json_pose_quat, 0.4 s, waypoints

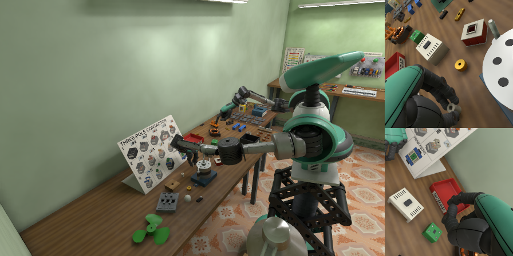R 492 -168 999, 0 -1 -100, 94 34 0, 0, tips 33 78 94, 29 110 121, 5 40 64, -10 37 58, -22 37 55. L 598 122 833, 2 0 -100, 22 98 0, 7, tips 14 -36 124, 24 -57 125, 6 -58 125, -10 -42 58, -21 -41 52. Base. Camera 112 1028 1578, 42 -79 -44, -89 -45 -4
{"right": {"position": [0.492, -0.168, 0.999], "rotation": [0.003, 0.573, 0.819, -0.004], "gripper": 0.000, "thumb": [0.033, 0.078, 0.094], "index": [0.029, 0.110, 0.121], "middle": [0.005, 0.040, 0.064], "ring": [-0.010, 0.037, 0.058], "little": [-0.022, 0.037, 0.055]}, "left": {"position": [0.598, 0.122, 0.833], "rotation": [0.008, 0.112, 0.994, -0.001], "gripper": 0.007, "thumb": [0.014, -0.036, 0.124], "index": [0.024, -0.057, 0.125], "middle": [0.006, -0.058, 0.125], "ring": [-0.010, -0.042, 0.058], "little": [-0.021, -0.041, 0.052]}, "base": [0.000, 0.000, 0.000]}

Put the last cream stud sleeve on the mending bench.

{"left": {"position": [0.599, 0.121, 0.821], "rotation": [0.009, 0.111, 0.994, -0.001], "gripper": 0.000, "thumb": [0.015, -0.041, 0.123], "index": [0.023, -0.054, 0.124], "middle": [0.006, -0.054, 0.124], "ring": [-0.010, -0.043, 0.058], "little": [-0.022, -0.042, 0.052]}}
